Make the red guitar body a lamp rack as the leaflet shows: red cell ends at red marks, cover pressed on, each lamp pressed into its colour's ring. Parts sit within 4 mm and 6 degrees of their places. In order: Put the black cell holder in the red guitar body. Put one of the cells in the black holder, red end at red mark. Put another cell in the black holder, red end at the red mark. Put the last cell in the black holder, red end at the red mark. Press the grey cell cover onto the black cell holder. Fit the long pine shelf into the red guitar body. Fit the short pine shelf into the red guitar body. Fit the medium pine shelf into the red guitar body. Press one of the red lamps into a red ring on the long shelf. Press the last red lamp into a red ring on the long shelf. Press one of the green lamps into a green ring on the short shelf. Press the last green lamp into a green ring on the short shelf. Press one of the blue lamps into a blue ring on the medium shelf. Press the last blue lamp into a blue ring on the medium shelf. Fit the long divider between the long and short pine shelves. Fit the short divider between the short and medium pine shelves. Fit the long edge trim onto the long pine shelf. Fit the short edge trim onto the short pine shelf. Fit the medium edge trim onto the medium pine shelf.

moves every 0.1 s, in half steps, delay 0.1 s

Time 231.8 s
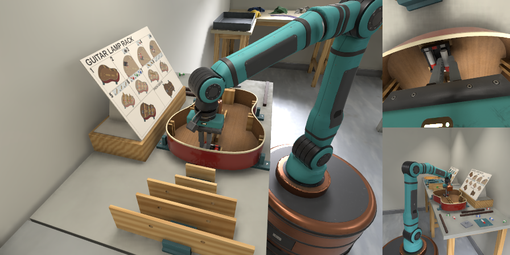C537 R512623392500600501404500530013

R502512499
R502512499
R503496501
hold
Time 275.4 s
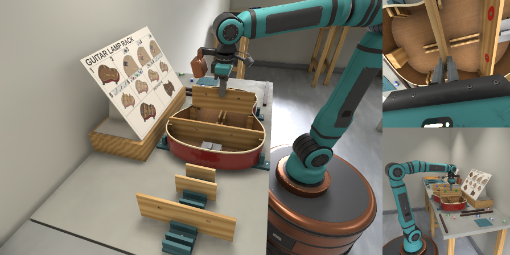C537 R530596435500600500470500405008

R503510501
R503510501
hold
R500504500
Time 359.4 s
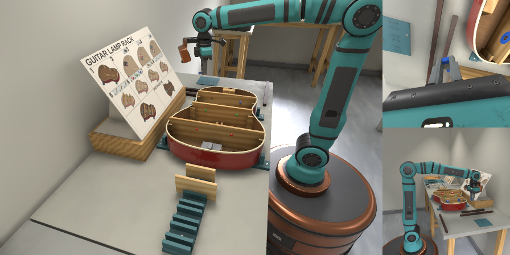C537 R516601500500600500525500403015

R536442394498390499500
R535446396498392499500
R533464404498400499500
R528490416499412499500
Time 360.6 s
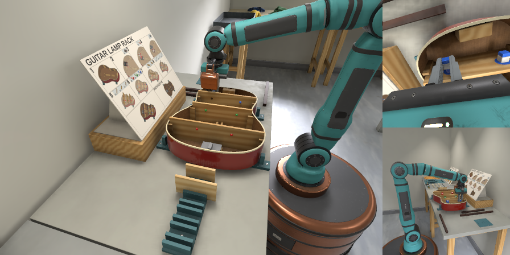C537 R525615472500600500596500470015

R502504499
hold
hold
hold
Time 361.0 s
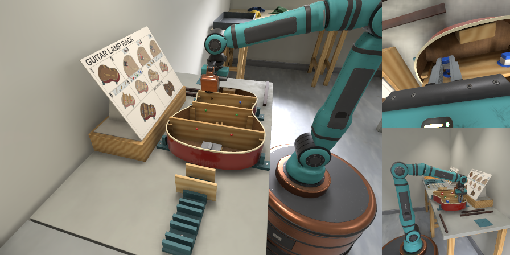C537 R525616472500600500595500470015

R501498496
R499498490502500499500
R498498486
R498498486
R498498486
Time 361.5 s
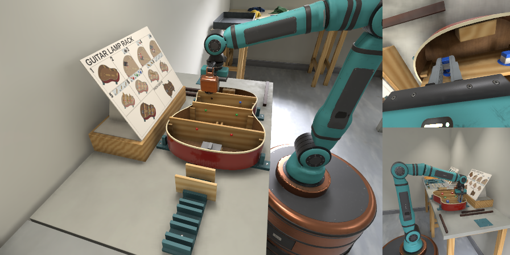C537 R525616470500600501595500470015

R498498486
R498498486
R498498486
R498498486
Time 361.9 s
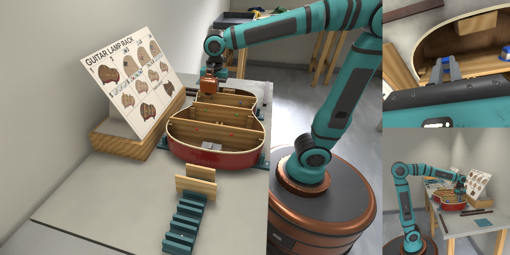C537 R524616468500600501595500470015

R498498486
hold
R502498499
hold
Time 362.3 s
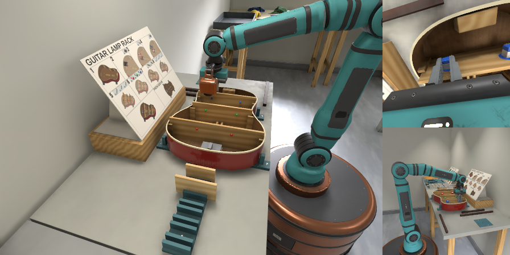C537 R524616468501600502595500470015

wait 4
R502498499
hold
hold
hold
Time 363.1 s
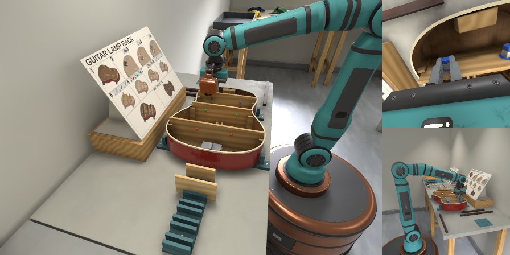C537 R524616468500600501595500470015

R502498499500500500510
hold
hold
hold
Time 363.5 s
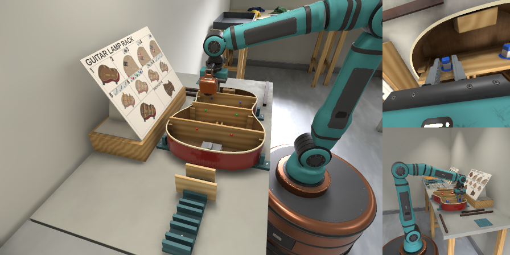C537 R524616467500600501595500470025

R502490499
R502466499
R511438503
R535416510
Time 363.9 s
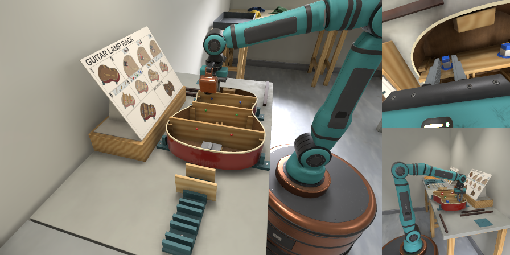C537 R524614468500600501595500470025

R558414517500500500509
R572436523
R576464520
R578488513500504500500
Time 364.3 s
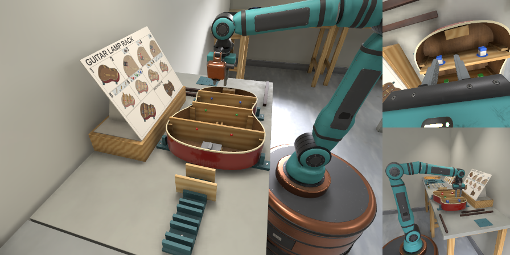C537 R533601470500600501595500470034

R571496492500512500500
R546498454500524500500
R513498413499536498500
R479500376499546498500
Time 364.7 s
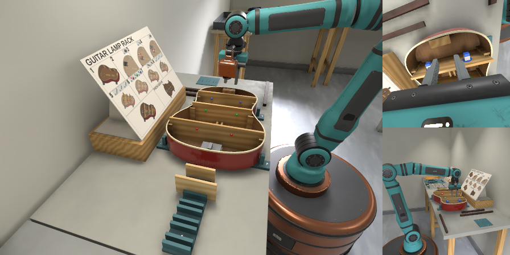C537 R543600468500600501593500462034

R458500355499554498500
R448500342498556501500
R445500338498558501500
R444500337497558502500
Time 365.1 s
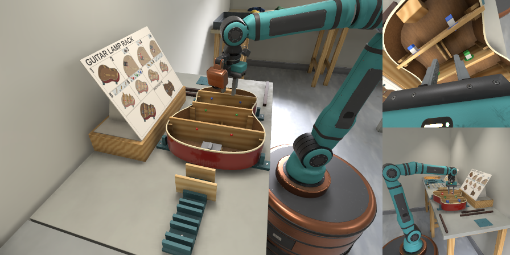C537 R536601444501600501577500436034

R445500337499558501500
R442500336497558503500
R443500336497556500500
R443500336496558502500
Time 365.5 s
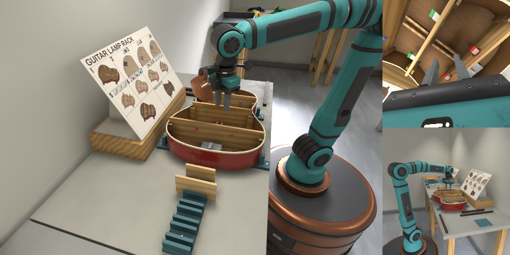C537 R527601417500600501551501414034

R443500337497558501500
R443500337497558501500
R444500337497556501500
R444500337498556501500
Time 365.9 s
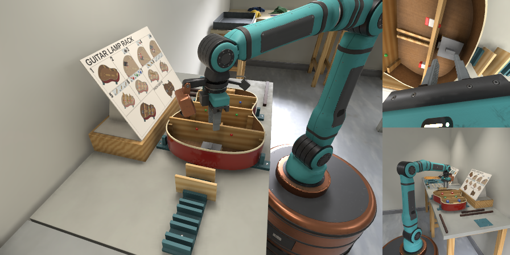C537 R517601390500600501520501402034

R444500339498556502500
R445500343498556502500
R450500354498552500500
R458500381498544500500
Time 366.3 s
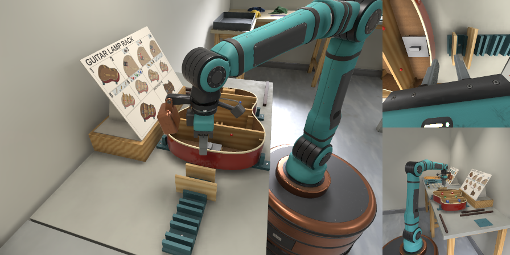C537 R508601363499600501488501401034

R470498414498532500500
R483498453
hold
hold
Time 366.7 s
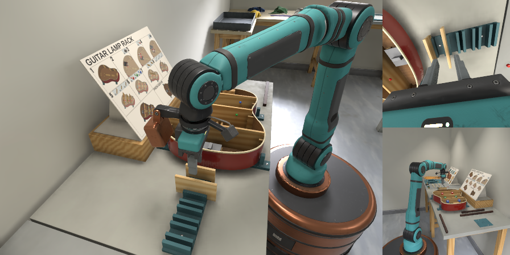C537 R503602349500600500471500404034

hold
R503520501
R503544503500502500500
R501572504
R501580504
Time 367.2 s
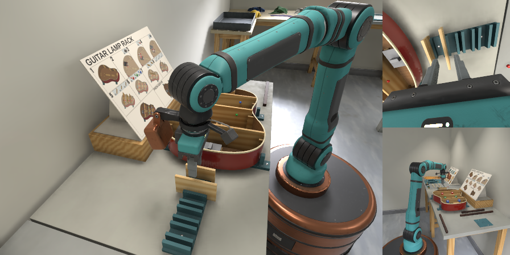C537 R503605349499600500470500404034

R501572504
R503554503
R503532503
R503512501
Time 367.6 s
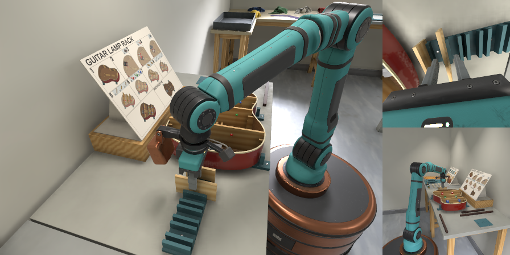C537 R502617349500600500470500405034

hold
R503498501500500500466
hold
hold
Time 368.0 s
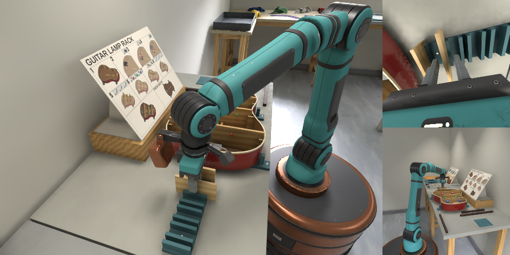C537 R503619349500600500470500405033

R501496502
hold
hold
hold
R503470501
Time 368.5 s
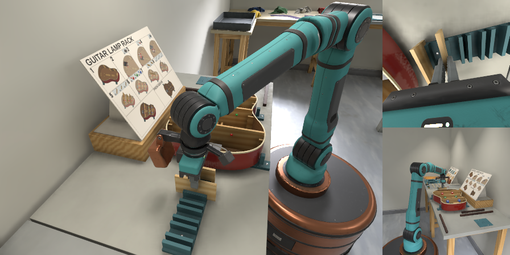C537 R503619349500600500470500405007

R503438501
R503398501
R505376509500504500500
R513380534500520500500
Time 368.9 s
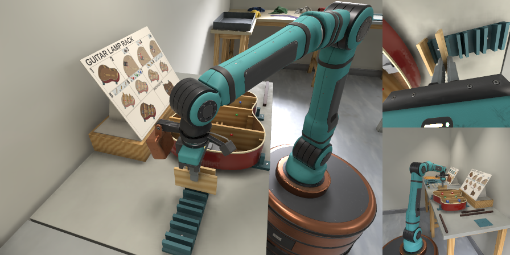C537 R503606349500600500469500405007

R521398567500540500500
R536432610500568500500
R545456642500588500500
R553474663500602500500
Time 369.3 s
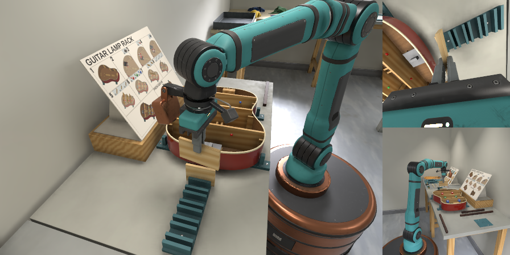C537 R506593361500600500446500416007

R555478668500606500500
R555480669501606499500
R555480667503606500500
R555482667503606499500
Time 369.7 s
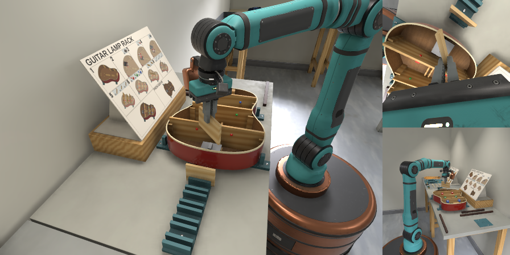C537 R515590388500600499408499462007

R553484660503602499500
R545492637502586500500
R535504606502566500500
R520524566502540500500
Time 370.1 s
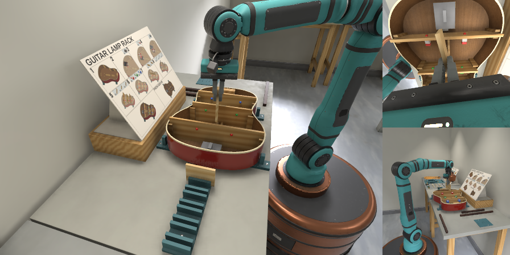C537 R523588414500600500401500517007

R511538532502520500500
R503534512
R502518501
hold
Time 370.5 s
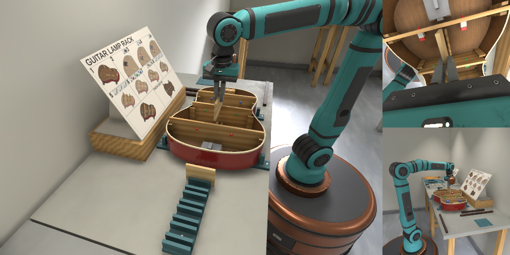C537 R525593420500600501405500530007

hold
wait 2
R502502499
R502506499
R502510499
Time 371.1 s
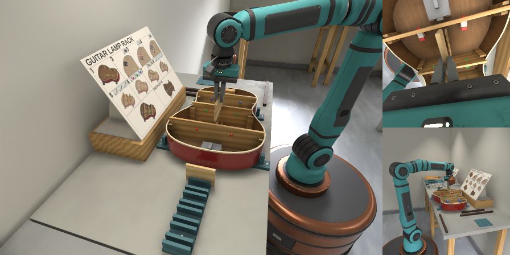C537 R525594420500600501405500530007

R502512499
R502512499
R502510499
hold
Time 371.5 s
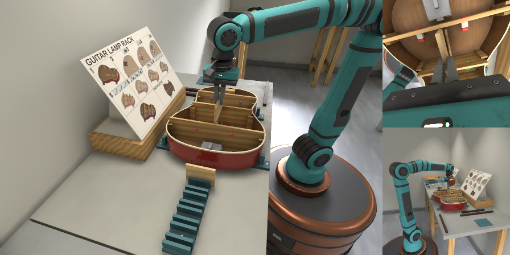C537 R525596419500600501405500530007

hold
hold
R503520501
R503542501
R503564501
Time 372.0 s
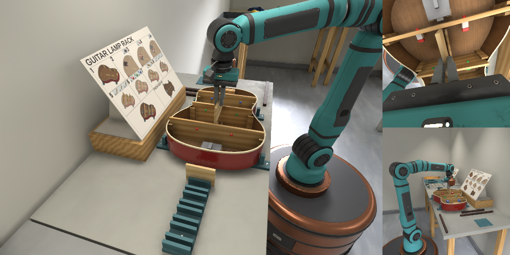C537 R525597419500600501405500530007

R500568500
R502562499
R502552499
R503542501
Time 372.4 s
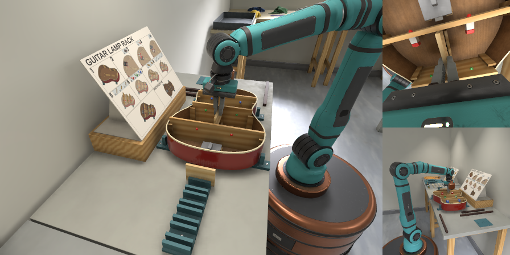C537 R525608419500600501405500530007

R503536501
R503534501
R502530499
R502520499
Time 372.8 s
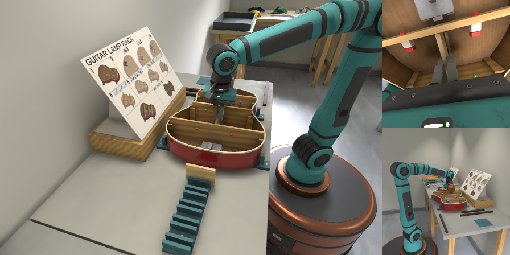C537 R525615419500600501405500530007

hold
hold
R502498499
hold
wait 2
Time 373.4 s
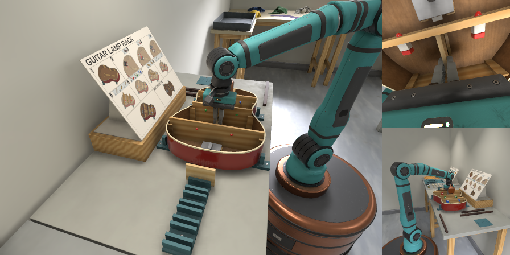C537 R525618419500600501405500530007

R503498501500500500511
hold
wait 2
R502496499
R502478499
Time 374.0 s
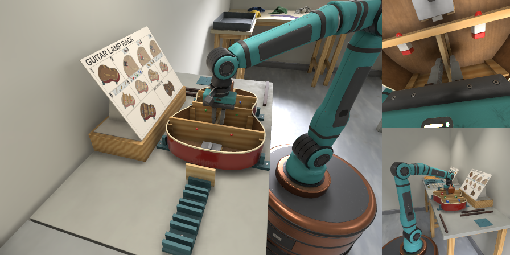C537 R525618419500600501405500530018

R500454500
R500422500
R499404496498496501500
R494414475497480499500
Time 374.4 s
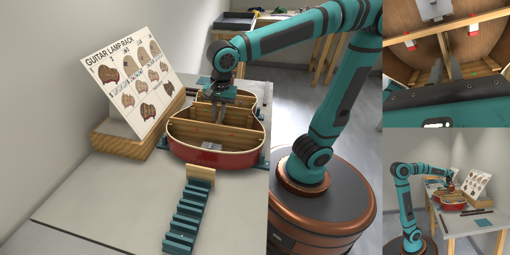C537 R525610419500600501405500530018

R486442448499460498516
R473474412500434500500
R464494387500412500500
R461500370500400500500
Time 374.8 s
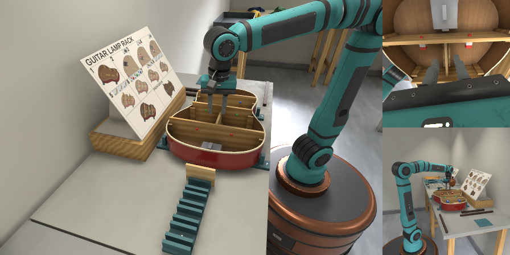C537 R522601410500600500400500505034

R459502363500394500500
R460502359498392500500
R459502359498392499500
R459502363497394501500
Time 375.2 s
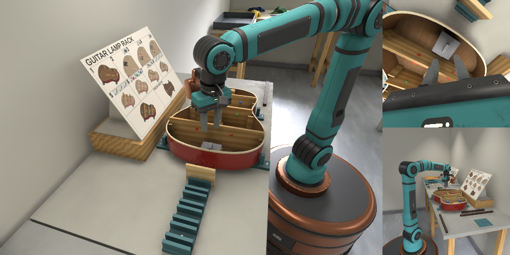C537 R514601384500600501420501440034

R461502368497398500500
R467500389497414500500
R474500413497432500500
R485498447498458501500
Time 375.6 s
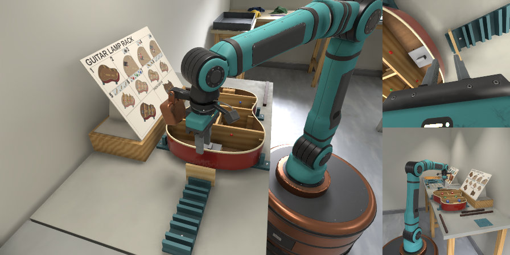C537 R508602366501600501457501410034

R494498474
hold
hold
hold
hold
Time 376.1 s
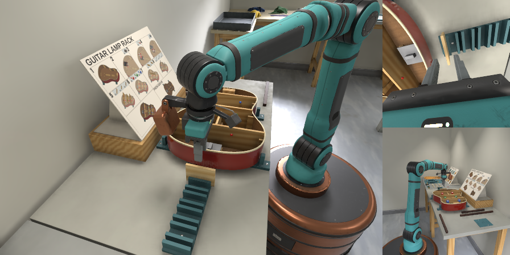C537 R506602361500600500470500405034

hold
R501496504
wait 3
R503522503
R503546503
